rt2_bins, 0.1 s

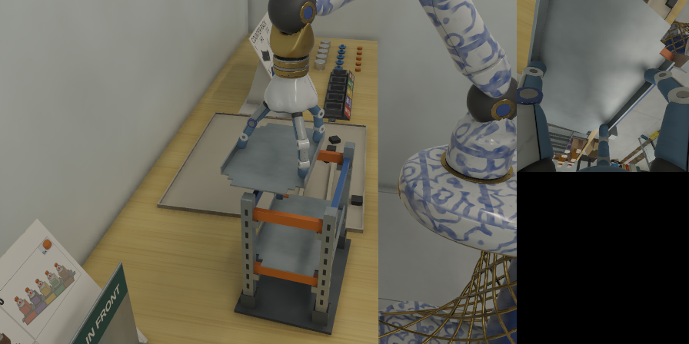R 464 299 298, -2 1 -100, -99 10 2, 141, tips 0 -91 142, 62 37 145, -62 38 144. Base. Camera 367 1050 749, 17 -82 -55, -98 -20 0

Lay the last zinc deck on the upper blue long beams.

0 123 130 128 128 128 128 0 128 128 128 128 128 128 128 128 128 128 128 128
